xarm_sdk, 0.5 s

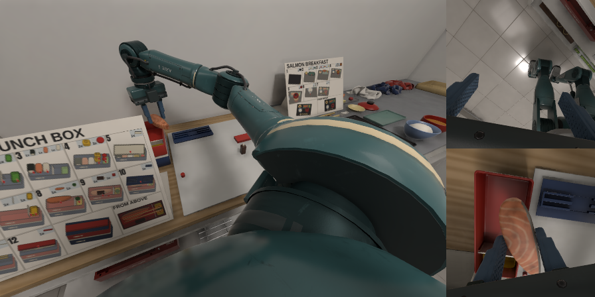R 588 -316 153, 0 1 -100, -17 -98 -1, 40. L 273 330 223, 0 0 -100, 0 -100 0, 110. Base. Head -53 42. Camera 80 -67 447, 45 -59 -67, -80 -60 0
right.set_servo_cartesian([587.6, -316.0, 153.5, -179.6, 0.3, -10.0])
right.set_gripper_position(312)
left.set_servo_cartesian([272.8, 330.4, 223.2, 180.0, -0.1, 0.0])
left.set_gripper_position(850)
base.move(0.0, 0.0, 0.0)
head.move(-53.1, 42.0)

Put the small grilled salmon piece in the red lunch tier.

right.set_servo_cartesian([611.4, -298.6, 135.8, -179.5, -0.1, -29.8])
right.set_gripper_position(294)
left.set_servo_cartesian([272.6, 330.4, 223.3, 180.0, 0.0, 0.0])
base.move(0.0, -0.1, 0.0)
